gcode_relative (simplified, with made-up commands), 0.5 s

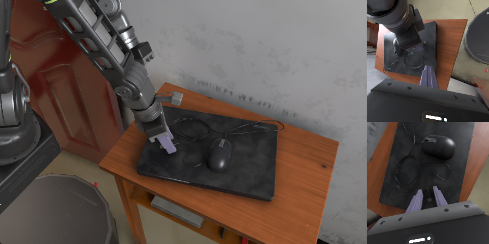R 297 -466 814, 20 -23 -95, -77 -64 0, 34. L 372 -362 892, -10 -46 -88, -2 89 -46, 0. Camera -155 -753 1513, 58 31 -75, 47 -88 0

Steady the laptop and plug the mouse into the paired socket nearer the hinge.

T1 G91 G1 X0.2 Y0.3 Z-4.2 A0.0 B0.0 C0.0 S0.0
T2 G91 G1 X0.0 Y0.0 Z0.0 A0.0 B0.0 C0.0 S0.9
